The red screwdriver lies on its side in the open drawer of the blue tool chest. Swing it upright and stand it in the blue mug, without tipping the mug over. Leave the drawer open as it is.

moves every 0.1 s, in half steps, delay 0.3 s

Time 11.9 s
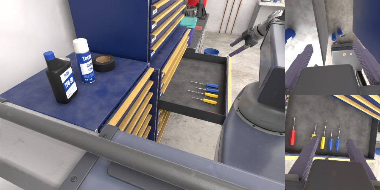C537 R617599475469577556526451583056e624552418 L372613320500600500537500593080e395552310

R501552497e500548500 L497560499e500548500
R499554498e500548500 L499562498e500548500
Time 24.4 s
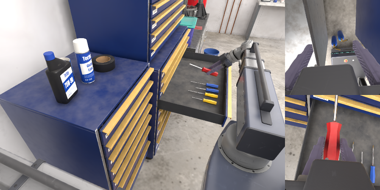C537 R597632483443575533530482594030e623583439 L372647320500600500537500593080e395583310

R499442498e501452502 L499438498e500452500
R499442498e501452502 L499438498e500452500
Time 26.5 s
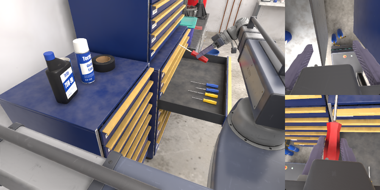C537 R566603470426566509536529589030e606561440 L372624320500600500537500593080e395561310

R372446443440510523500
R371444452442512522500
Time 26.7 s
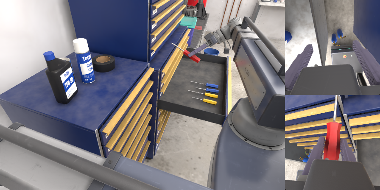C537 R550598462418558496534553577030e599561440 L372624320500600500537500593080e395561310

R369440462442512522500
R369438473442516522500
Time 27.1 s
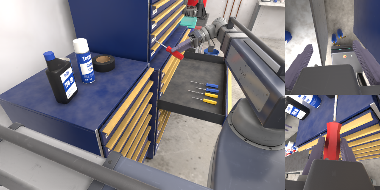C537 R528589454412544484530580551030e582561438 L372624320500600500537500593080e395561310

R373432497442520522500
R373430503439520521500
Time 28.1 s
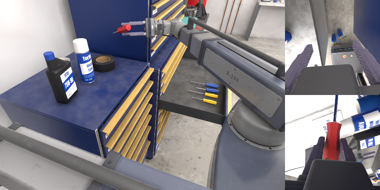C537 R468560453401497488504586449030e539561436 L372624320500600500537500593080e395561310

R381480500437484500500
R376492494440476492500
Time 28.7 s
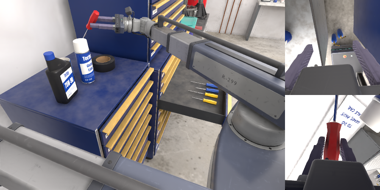C537 R433555453403489477517538409030e507561445 L372624320500600500537500593080e395561310

R417524478472466475500
R440520482481476480500
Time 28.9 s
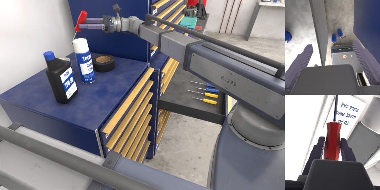C537 R421557451406492466532522408030e494561451 L371624320500600500537500593080e395561310

R459514485487482484500
R479506491
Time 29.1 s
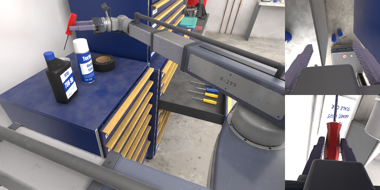C537 R412560449411497455544510411030e483561456 L371624320500600500537500593080e395561310

hold
R501496497500500500500
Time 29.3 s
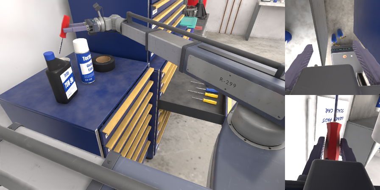C537 R407561447414500449551502414030e477561459 L371624320500600500537500593080e395561310

R504496498
hold
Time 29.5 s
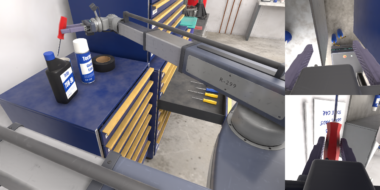C537 R406562447415500448552501415030e475561460 L371624320500600500537500593080e395561310

hold
R496508495503494497500
R490522491507486491500
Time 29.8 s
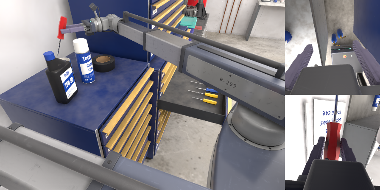C537 R406562447415500448552501415030e475561460 L371624320500600500537500593080e395561310

R483538485511480485500
R480548484514476481500
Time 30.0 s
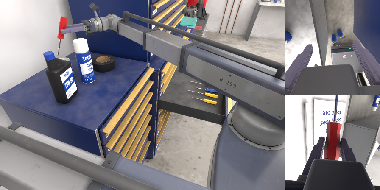C537 R406562447415501447553501415030e475561460 L371624320500600500537500593080e395561310

R479554481515474479500
R480556478517474480500
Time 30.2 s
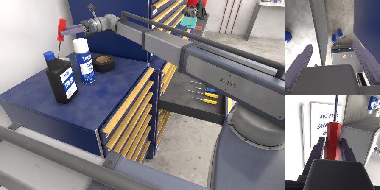C537 R404566446419507442558501419030e471561462 L371624320500600500537500593080e395561310

R480558474519476479500
R482556473520478481500 L501498497
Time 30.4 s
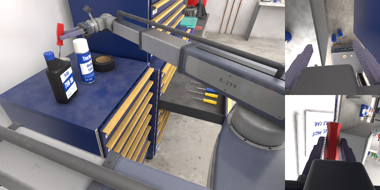C537 R402571444425516436565501424030e465561465 L371624320500600500537500593080e395561310

R485550474519482483500
R486542478516486487500
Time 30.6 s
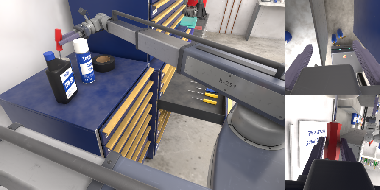C537 R400577442432525431572500430030e459561466 L371624320500600500537500593080e395561310

R493530483513490490500
R495520489510494492500
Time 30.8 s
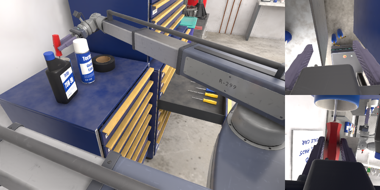C537 R398583440439534428576501435030e453561465 L371624320500600500537500593080e395561310

R499512492507498495500
R500508494
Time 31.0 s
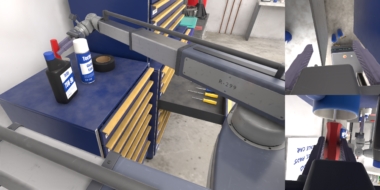C537 R397586438443539428578501438030e450561464 L371624320500600500537500593080e395561310

R500502496502500499500
hold
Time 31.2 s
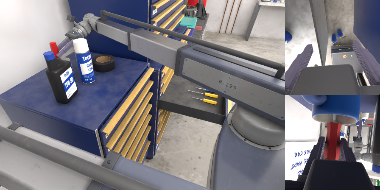C537 R396588437445543429579501439030e449561464 L371624320500600500537500593080e395561310

hold
hold
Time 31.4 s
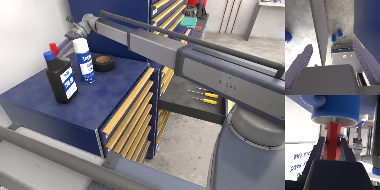C537 R396589437445543429579501439030e448561463 L371624320500600500537500593080e395561310

hold
R502496499500500500518
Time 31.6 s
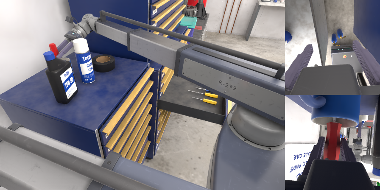C537 R396589437445543429579500439030e448561463 L371624320500600500537500593080e395561310

hold
hold
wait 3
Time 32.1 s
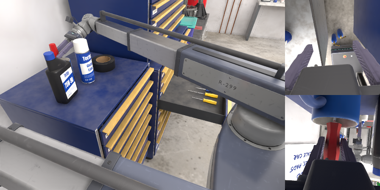C537 R396589437445543429579500439035e448561463 L371624320500600500537500593080e395561310

R504496500500500500510
R514496512
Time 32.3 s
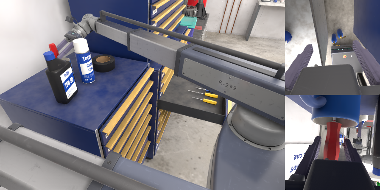C537 R396589437445543429579500439048e448561463 L371624320500600500537500593080e395561310

R522496527500502500503
R531498548500514500500
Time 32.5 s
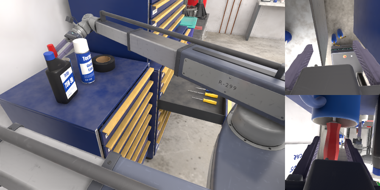C537 R396589437445543429579500439057e448561463 L371624320500600500537500593080e395561310

R536498559500528500500
R534496561500538500500
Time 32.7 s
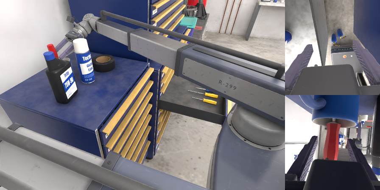C537 R398589440444543429579500439060e450561466 L371624320500600500537500593080e395561310

R528496557500542500500
R523496555502542499500
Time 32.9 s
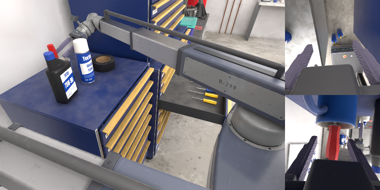C537 R401589446439543434574500432060e456561468 L371624320500600500537500593080e395561310

R520498552502542499500
R518496553502542499500
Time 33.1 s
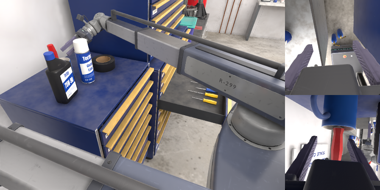C537 R404589452430543443563500422060e464561468 L371624320500600500537500593080e395561310

R516496549500540500500
R514496539500532500500
